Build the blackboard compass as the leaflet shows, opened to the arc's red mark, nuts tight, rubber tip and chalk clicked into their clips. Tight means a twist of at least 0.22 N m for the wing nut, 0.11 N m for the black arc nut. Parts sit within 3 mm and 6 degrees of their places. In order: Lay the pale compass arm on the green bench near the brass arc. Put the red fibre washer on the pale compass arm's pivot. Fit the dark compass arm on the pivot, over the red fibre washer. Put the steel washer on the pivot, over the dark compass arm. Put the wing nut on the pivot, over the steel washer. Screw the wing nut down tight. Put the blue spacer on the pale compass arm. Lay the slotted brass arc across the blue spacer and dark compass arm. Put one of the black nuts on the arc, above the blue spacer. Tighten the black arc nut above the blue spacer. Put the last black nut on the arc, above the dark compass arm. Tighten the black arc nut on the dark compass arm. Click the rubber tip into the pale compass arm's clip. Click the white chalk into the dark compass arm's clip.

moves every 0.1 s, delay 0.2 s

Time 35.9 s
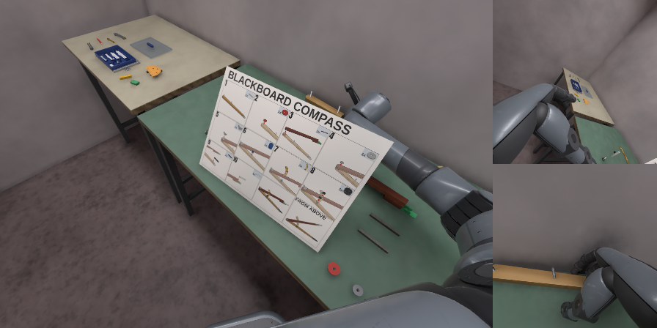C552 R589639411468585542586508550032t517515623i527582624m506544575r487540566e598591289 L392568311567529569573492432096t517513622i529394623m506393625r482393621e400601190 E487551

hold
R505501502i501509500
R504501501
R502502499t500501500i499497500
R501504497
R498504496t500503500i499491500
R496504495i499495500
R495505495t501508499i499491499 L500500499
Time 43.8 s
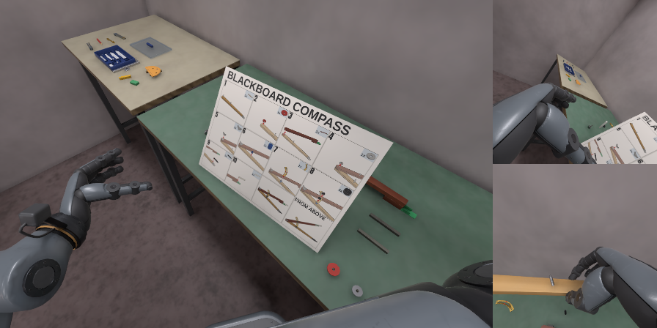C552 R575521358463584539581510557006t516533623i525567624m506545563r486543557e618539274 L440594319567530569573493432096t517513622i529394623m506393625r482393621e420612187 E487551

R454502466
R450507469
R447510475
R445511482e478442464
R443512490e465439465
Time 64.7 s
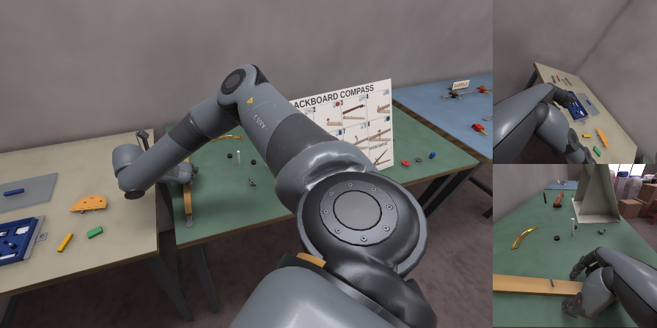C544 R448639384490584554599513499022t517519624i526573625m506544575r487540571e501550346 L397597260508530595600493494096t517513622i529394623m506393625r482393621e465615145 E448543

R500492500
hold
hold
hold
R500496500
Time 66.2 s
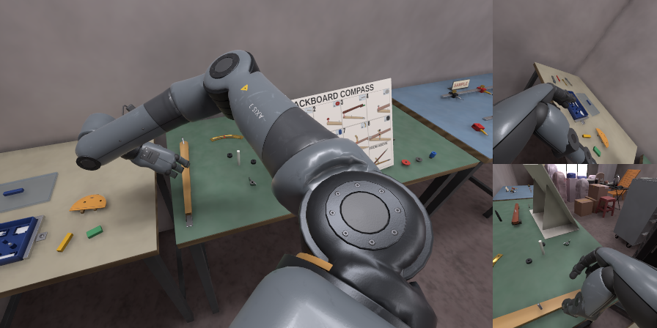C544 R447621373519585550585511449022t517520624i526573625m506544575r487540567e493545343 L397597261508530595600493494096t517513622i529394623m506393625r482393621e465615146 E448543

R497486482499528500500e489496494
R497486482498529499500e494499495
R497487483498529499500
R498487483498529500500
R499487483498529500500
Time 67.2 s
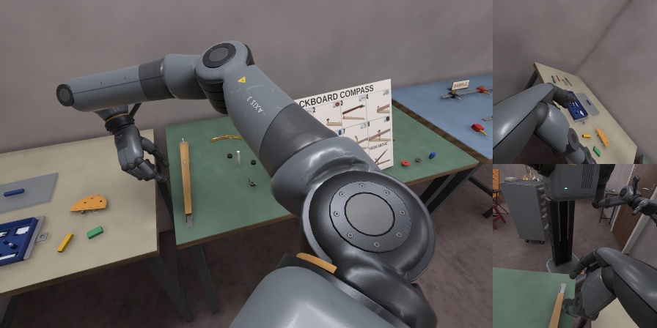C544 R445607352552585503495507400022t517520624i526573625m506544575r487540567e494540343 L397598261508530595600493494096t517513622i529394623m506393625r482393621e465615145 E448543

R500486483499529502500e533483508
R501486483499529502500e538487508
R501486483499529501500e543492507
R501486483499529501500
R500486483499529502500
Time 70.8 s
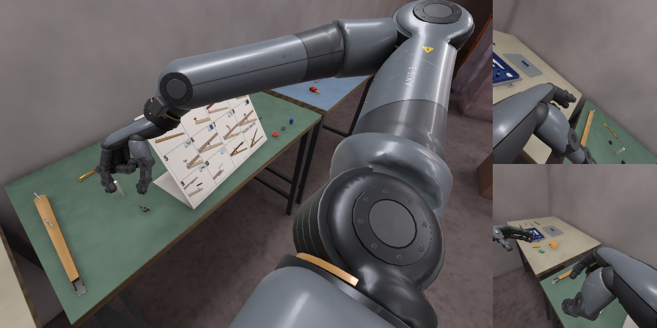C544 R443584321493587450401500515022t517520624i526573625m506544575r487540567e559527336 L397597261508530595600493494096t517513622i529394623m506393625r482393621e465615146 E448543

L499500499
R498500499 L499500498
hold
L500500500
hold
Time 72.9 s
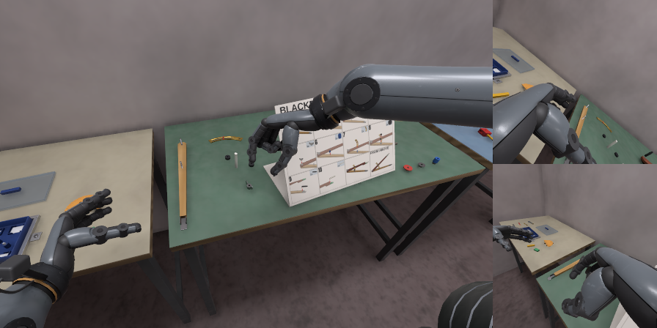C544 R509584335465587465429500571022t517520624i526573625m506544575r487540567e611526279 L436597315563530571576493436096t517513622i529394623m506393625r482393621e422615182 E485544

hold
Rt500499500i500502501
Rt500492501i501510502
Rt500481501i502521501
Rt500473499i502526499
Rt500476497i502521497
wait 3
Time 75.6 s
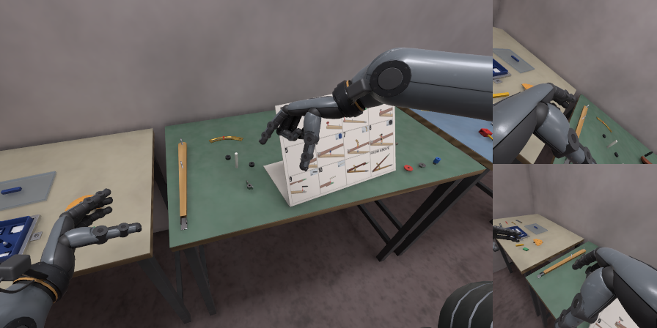C544 R521577341463589471438500578057t517496624i528596626m506544574r487540566e615529270 L436597315563530571576493436096t517513622i529394623m506393625r482393621e422615182 E485544

R528487511501507498500i500498499
R534489514502508497500t500503501i500496501
R540490516502510497500t500515501i499484501m500500497r500500498
R546491519502511496500t500502500i500498500m500500499r500500499
R551492521502512495500t500506500i500494500m500500499r500500499e503506488
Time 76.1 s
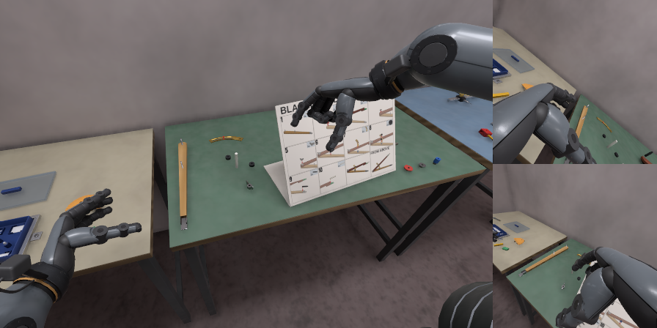C544 R539571348464591480450500587046t517503625i527589626m506544575r487540567e618531261 L436597315563530571576493436096t517513622i529394623m506393625r482393621e422615182 E485544

R554493523502513495500t500494499i501506499m500500501r500500501e502505491
R554494523502513496500t500497499i500502499m500500501e501503494
R553496522502513496500i500504499e501503495
R551498521502513495500t500500498i500499496
R549503520501512495500t500505498i500497500
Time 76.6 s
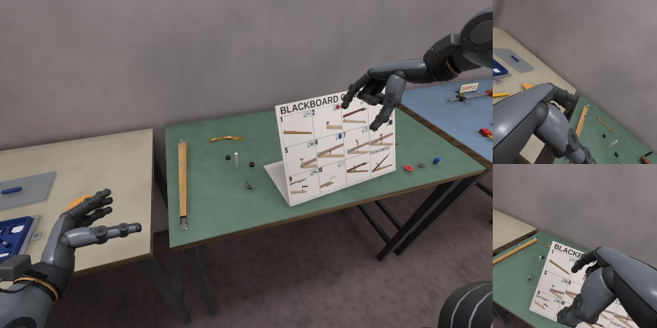C544 R567568360468594491472499596047t517503623i527589625m506544575r487540567e619533256 L436597315563530571576493436096t517513622i529394623m506393625r482393621e422615182 E485544

R547507520501511495500t500514500i499487500m500500498r500500498
R545510520501511495500t500502497i500496494m500500501r500500501
R543511519501511496500t500500493m500500501r500500501
R542512518501511496500i500503493r500500501
R542513518501511495500t500501493i500499493
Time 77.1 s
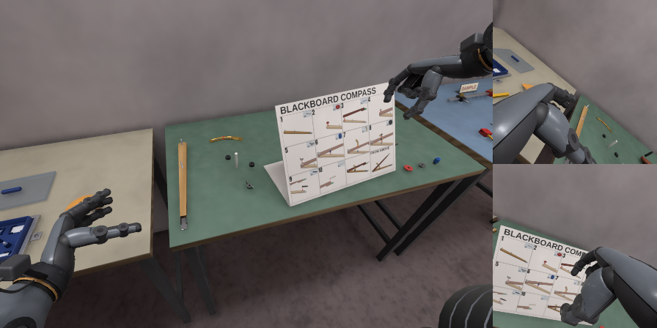C544 R593571371474597499493499600036t517510619i527581618m506544575r487540567e618532258 L436597315563530571576493436096t517513622i529394623m506393625r482393621e422615182 E485544

R541515518500511495500t500503493i500496493
R539519517500511495500t500504493i500496494
R536527516500512495500t500505495i500497497
R532535515500512495500t500505500i500496499m500500499r500500499
R527545513500513495500t501512499i499489497m500500497r500500497
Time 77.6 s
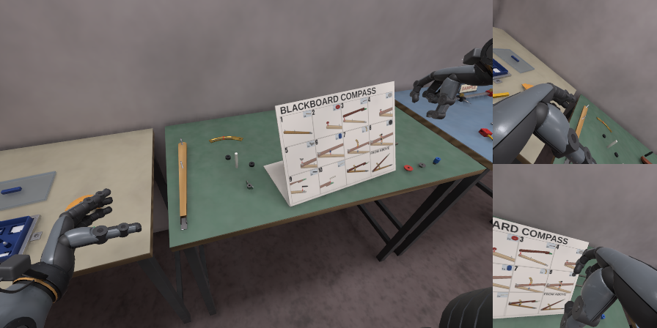C544 R615581380483598503514499599030t517514609i527577609m506544575r487540567e617530265 L436597315563530571576493436096t517513622i529394623m506393625r482393621e422615182 E485544

R523552511499513495500t500502499i500498499m500500499r500500499
R521555510499513495500t500498499i500503501m500500501r500500501
R521556511499513495500
R521557511499513495500t500497500e491510530
R520556510499513495500i500501500e488512534
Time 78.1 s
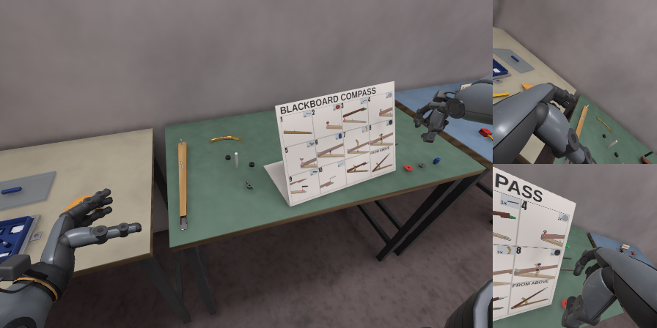C544 R629608387492600503537500593025t517518608i527575609m506544575r487540566e614533276 L436597315563530571576493436096t517513622i529394623m506393625r482393621e422615182 E485544

R518549510500512496500
R515541509500510496500
R510530505500507497500
R506520503500505498500
R503509501
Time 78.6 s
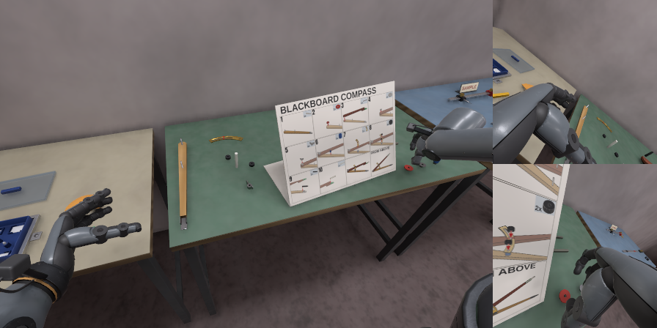C544 R639632391500600502554498584027t517516608i527576609m506544575r487540567e609540291 L436597315563530571576493436096t517513622i529394623m506393625r482393621e422615182 E485544

hold
R499500500
hold
hold
hold
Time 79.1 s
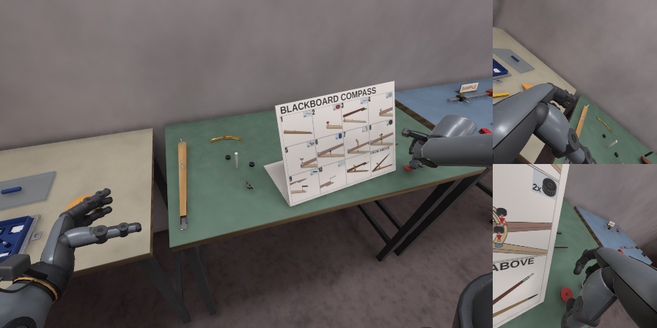C544 R640635391501600502556497583027t517516608i527576609m506544575r487540567e608542293 L436597315563530571576493436096t517513622i529394623m506393625r482393621e422615182 E485544

R501503500
R502507499t500501500i500499500
R503512498t500504499i500497499m500500499r500500499
R504515498t500502500i500498500m500501500r500499500
R504516499t500505499i499495499m500500499r500500499
R502514499t500501500i500499500m500500501r500500501
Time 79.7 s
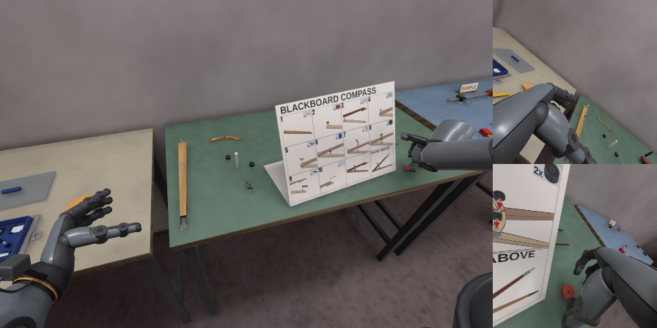C544 R641639390501600502556497583023t517519607i526574609m506544574r487540566e607544294 L436597315563530571576493436096t517513622i529394623m506393625r482393621e422615182 E485544

R501511499t500504499i500496499m500500499r500500499
R500509500t500499501i500501501m500500501r500500501
R501506500
R500503501
Rt500499500
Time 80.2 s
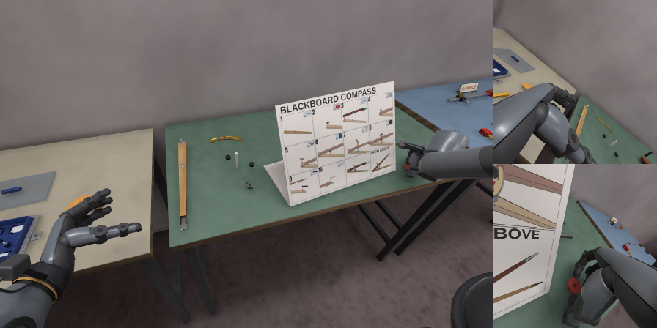C544 R642645390501600502556497583020t517521607i526572609m506544575r487540566e607548296 L436597315563530571576493436096t517513622i529394623m506393625r482393621e422615182 E485544

hold
R500500499
hold
R500500500
hold
R500501500
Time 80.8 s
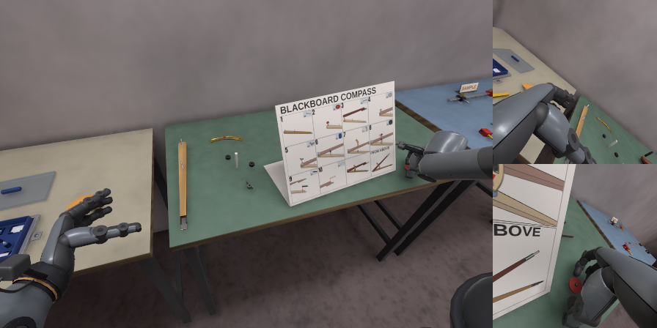C544 R642646390501600502556497583022t517520608i526573609m506544575r487540567e606548296 L436597315563530571576493436096t517513622i529394623m506393625r482393621e422615182 E485544

R500502500
R500502500
hold
hold
R500502500
R500503500
R500503500
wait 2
R501501501
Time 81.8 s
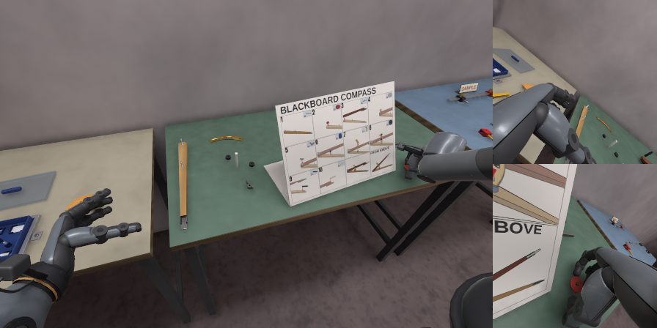C544 R642647390501600502556497583021t517520607i526573609m506544575r487540567e606549297 L436597315563530572576493436096t517513622i529394623m506393625r482393621e422615182 E485544

R502499501
R503498502
R503497501
R502497501
R501498500
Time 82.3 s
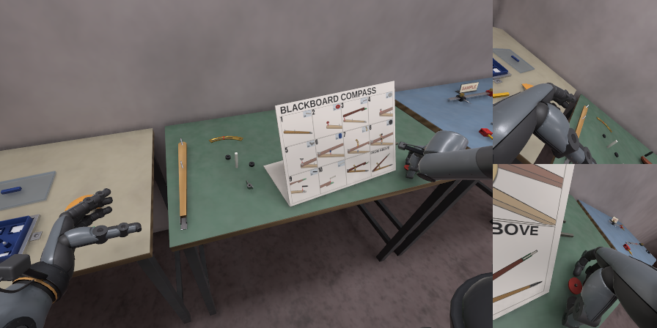C544 R642646391501600502556497583022t517520608i526573609m506544575r487540567e606549297 L436597315563530571576493436096t517513622i529394623m506393625r482393621e422615182 E485544

hold
Rt500503500i500497500
Rt500505500i500495500
Ri500495500
Rt500503500i500495500
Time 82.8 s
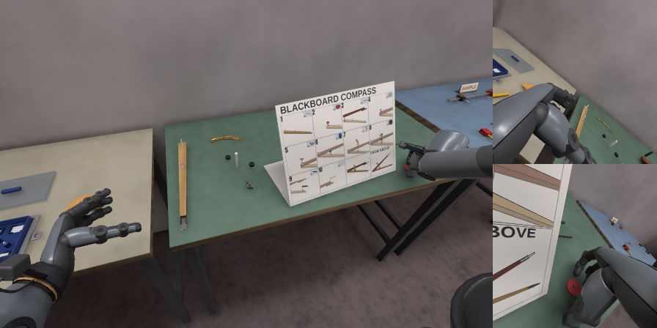C544 R643645391501600502556497583020t517521608i526571609m506544575r487540567e606549297 L436597315563530571576493436096t517513622i529394623m506393625r482393621e422615182 E485544

Ri500495500
Rt500502500i500495500
Rt500498499i500499499
Rt500502499i500497498m500500498r500500498
Rt501506498i500494497m500500497r500500497
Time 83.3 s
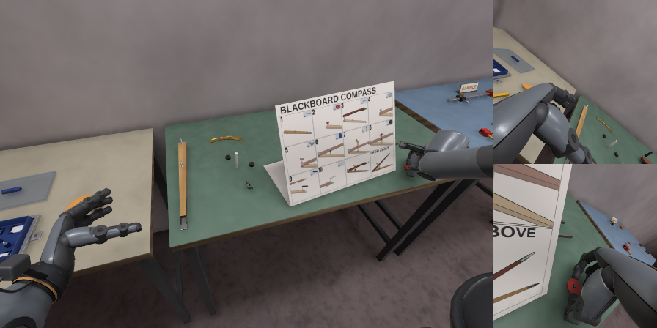C544 R643645391501600502556497583013t517525608i526564610m506544575r487540567e606549297 L436597315563530571576493436096t517513622i529394623m506393625r482393621e422615182 E485544

Rt501509498i499493497m500500497r500500497
Rm500500497r500500497
R500498500t501509497i499491497m500500497r500500497
R500497500m500500497r500500497
R500491500t501505498i499495499m500500497r500500497
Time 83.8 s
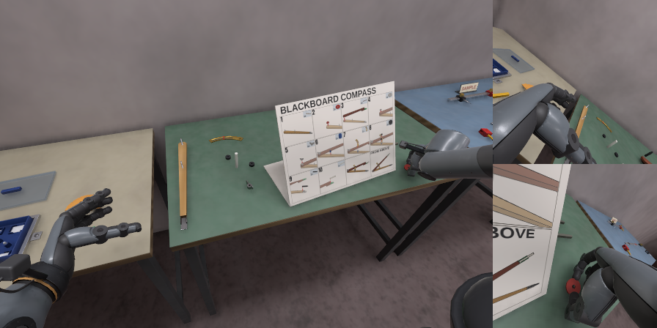C544 R643645391501600503556497583009t517527607i525562607m506544571r487540563e606549297 L436597315563530572576493436096t517513622i529394623m506393625r482393621e422615182 E485544

R500485500t501502499i500499500m500500497r500501498
R499484500
R499487499
R500492500i500497499m500500501r500500501
hold
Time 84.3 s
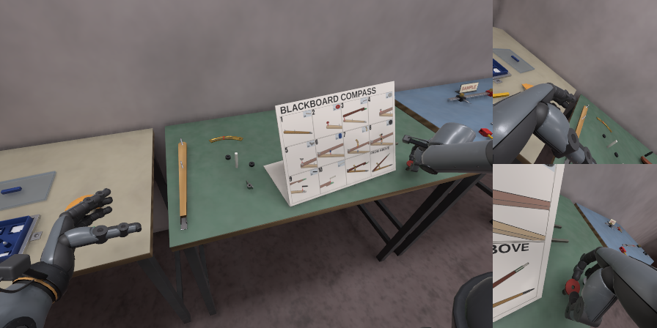C544 R643639391501600503556497583009t517528608i525562608m506544567r487541560e608545294 L436597315563530571576493436096t517513622i529394623m506393625r482393621e422615182 E485544

hold
hold
R500497500e499497501
R499492500e500494499
R498484499e502489494
R498475497t501502498m500500501r500500501
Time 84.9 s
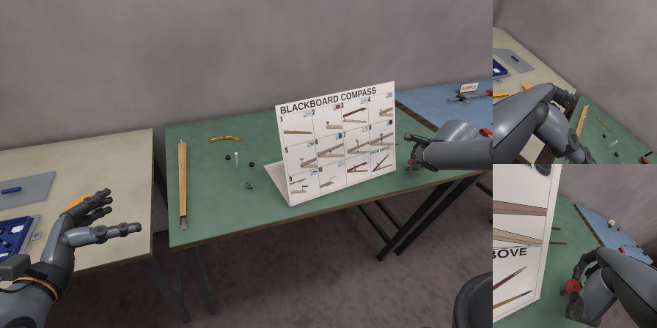C544 R643637391501600502556497583009t517528608i525562608m506544568r487541561e607543294 L436597315563530572576493436096t517513622i529394623m506393625r482393621e422615182 E485544

R496463496
R493455495
R491448494
R490444493
R490443493
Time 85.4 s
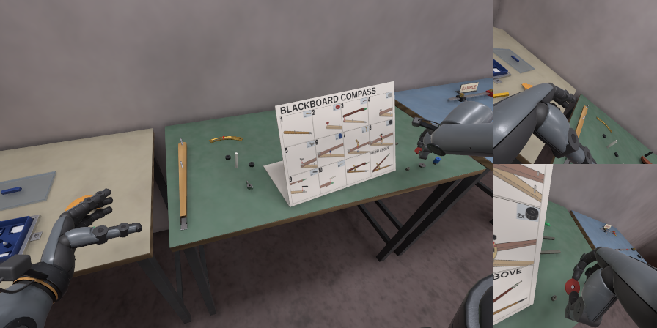C544 R640619389501600503556497583009t517528608i525562608m506544569r487541561e612535284 L436597315563530571576493436096t517513622i529394623m506393625r482393621e422615182 E485544

R490443493
R490442493
R490442493
R490443493
R489443493
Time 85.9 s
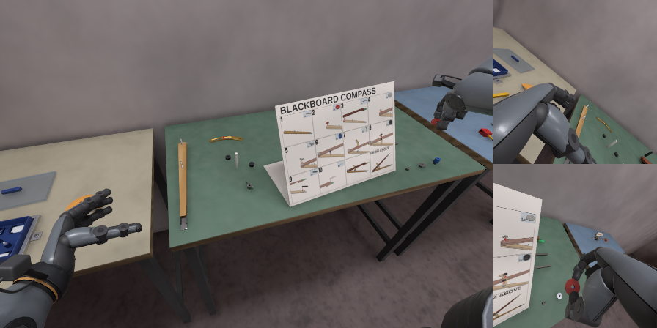C544 R635588386501600503556497583009t517528608i525562608m506544569r487541561e615531272 L436597315563530571576493436096t517513622i529394623m506393625r482393621e422615182 E485544

R486446491
R481451488
R474457483
R468462479
R462469475500500501500
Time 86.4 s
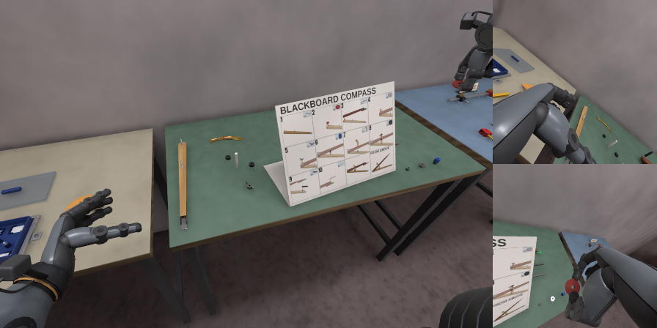C544 R628562381501600503556497583009t517528608i525562608m506544569r487541561e616529269 L436597315563530571576493436096t517513622i529394623m506393625r482393621e422615182 E485544

R458475473e503504491
R455483471e503506491
R454491471i500498500e503505491
R453501470
R452508470
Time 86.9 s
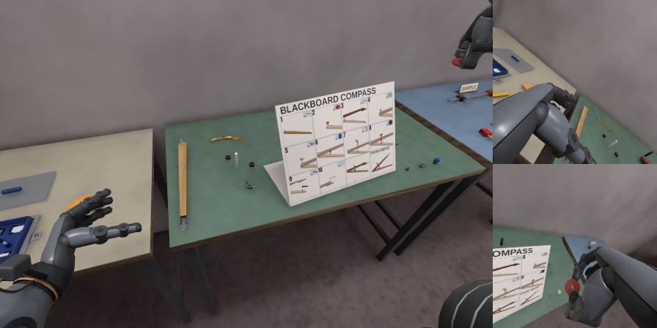C544 R605546366501600504556496583009t517528608i525562608m506544569r487541561e618531261 L436597315563530571576493436096t517513622i529394623m506393625r482393621e422615182 E485544

R453514469
R454517471
R459517475
R466516479
R476513485
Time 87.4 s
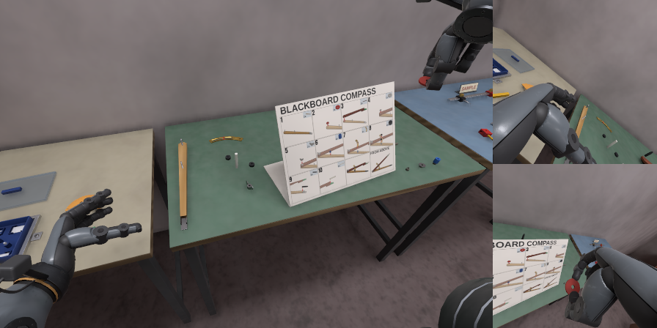C544 R583550351502600504556496583009t517528608i525562609m506544569r487541561e618533257 L436597315563530571576493436096t517513622i529394623m506393625r482393621e422615182 E485544

R485509491
R492505496
hold
hold
hold
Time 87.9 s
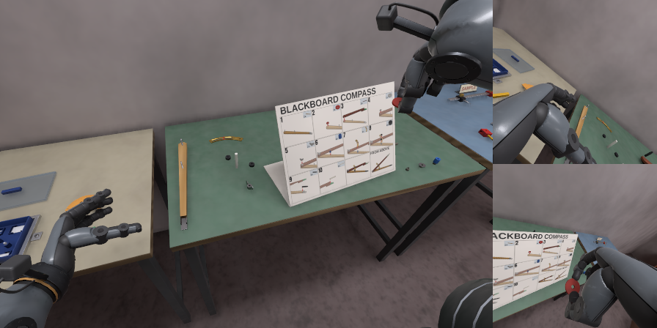C544 R571556344501600503556497583009t517528608i525562609m506544569r487541561e618532257 L436597315563530571576493436096t517513622i529394623m506393625r482393621e422615182 E485544

B500500505
B500500517
B500500535
B500500552
R497500500 L498500499 B500500563
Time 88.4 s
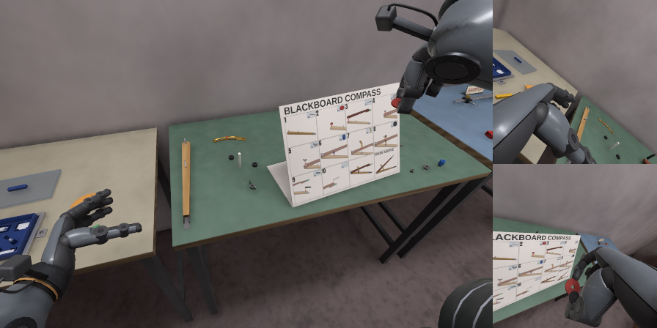C544 R571556344501600503556497583009t517528608i525562609m506544569r487541561e618532257 L436597315563530571576493436096t517513622i529394623m506393625r482393621e422615182 E485544

L498500499 B500500567
R499500500 B500500564
B500500557
B500500544
B500500528
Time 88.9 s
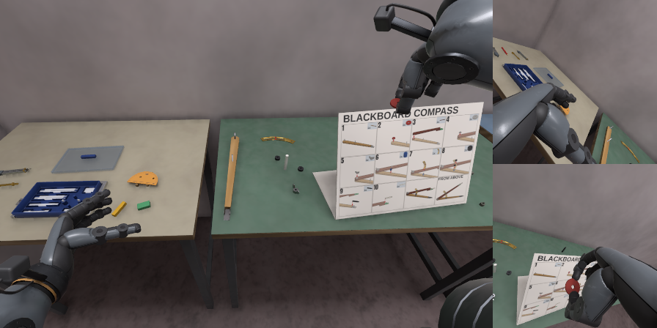C544 R571556344501600503556497583009t517528608i525562609m506544569r487541561e618532258 L436597315563530571576493436096t517513622i529394623m506393625r482393621e422614181 E485544

R502500499 L501500500 B501500512
L502500501 B507500512
L501500501 B516500526
B526501546
R496501506 L496502503 B533502560
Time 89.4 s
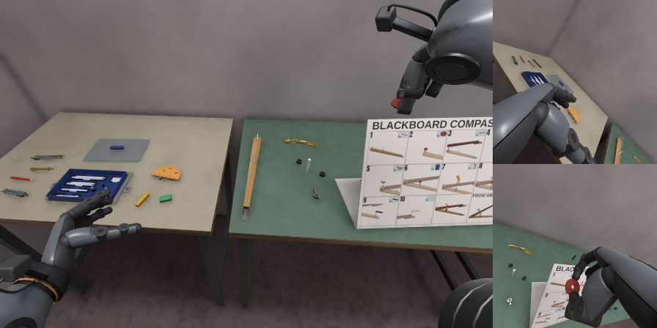C544 R571556344501600504556497583009t517528608i525562609m506544569r487541561e617532259 L436597315563529572576493436096t517513622i529394623m506393625r482393621e421615183 E485544

B537502566
R497500501 B536502562
B531502553
R501499497500500500500 B523501540
L501499498 B513501521
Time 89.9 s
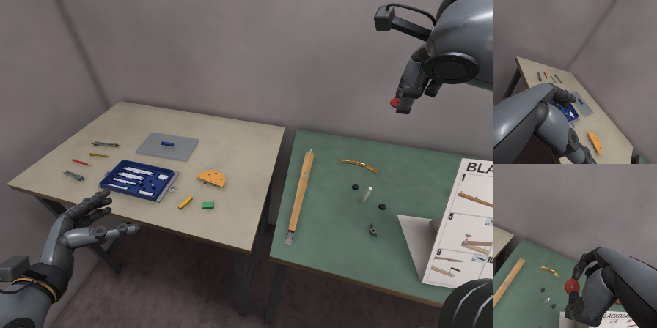C544 R571556344501600503556497583009t517528608i525562609m506544569r487541561e618532257 L436597314563530571576492436096t517513622i529394623m506393625r482393621e422614181 E485544

R502499497 L502499498
R504498496
R503499496
hold
L499501502
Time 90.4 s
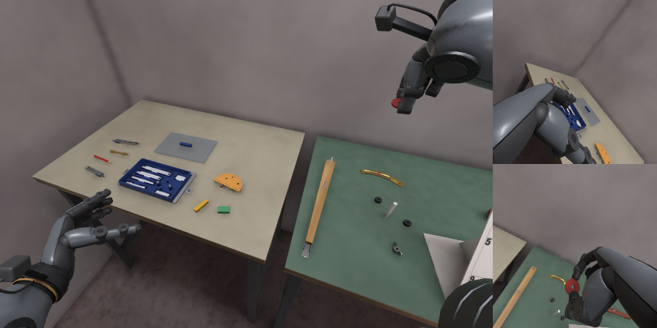C544 R571556344501600503556497583009t517528608i525562609m506544569r487541561e618532258 L436597315563530571576493436096t517513622i529394623m506393625r482393621e422614182 E485544

hold
hold
R501499499
hold
hold
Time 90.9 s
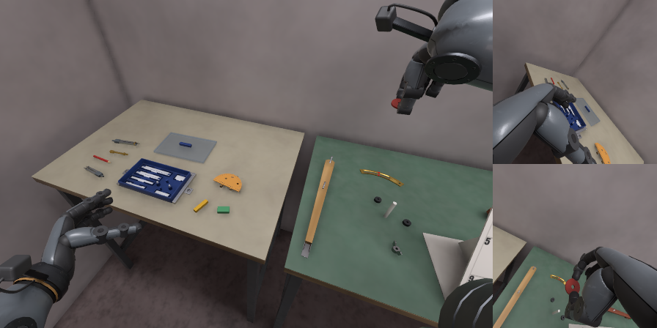C544 R571556344501600503556497583009t517528608i525562609m506544569r487541561e618532257 L436597315563530571576493436096t517513622i529394623m506393625r482393621e422615182 E485544

E492500
E468502
E435506
E404509
E386511
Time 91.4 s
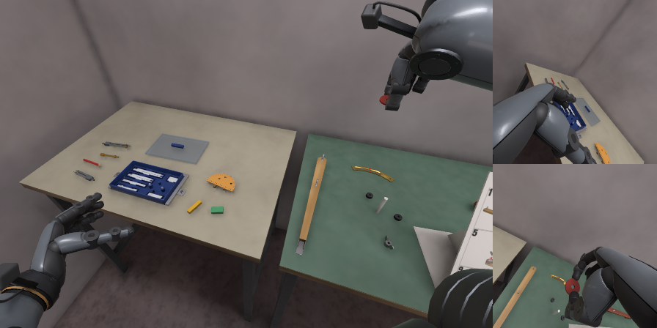C545 R563556349501600503550497586009t517528608i525562609m506544569r487541561e616532266 L430597310558530576580493441096t517513622i529394623m506393625r482393621e426614177 E481544

E386510
E405508
E438505
hold
hold
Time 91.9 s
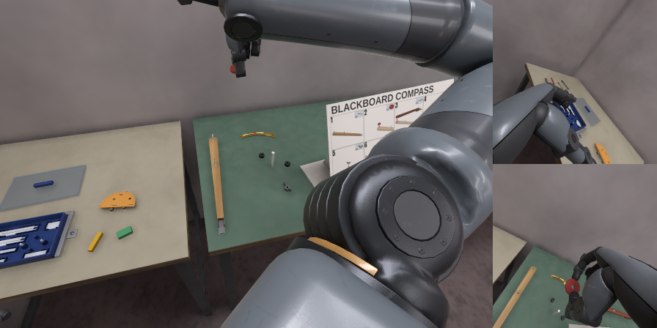C547 R490555365499600503497497600009t517528608i525562609m506544569r487541561e579531322 L397596263510530595599493492096t517513622i529394623m506393625r482393621e464613147 E449547

hold
hold
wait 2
R498506503500502500500
R495513507500504500500
R490524513500508500500
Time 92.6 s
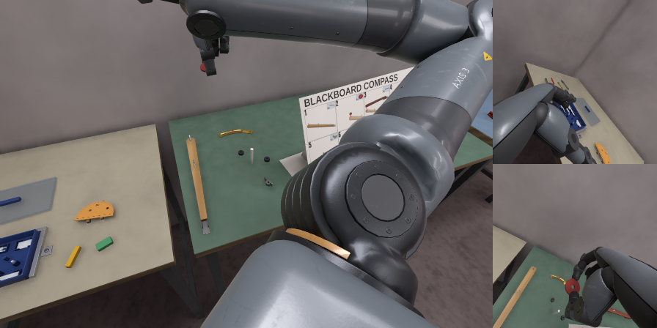C548 R481555365499600503491497600009t517528608i525562609m506544569r487541561e572531328 L395596256503530595600493499096t517513622i529394623m506393625r482393621e470613145 E445547

R486533518500511500500
R482542523500514500500
R480548525500516500500
R479551526500517500500
R479551527501517500500
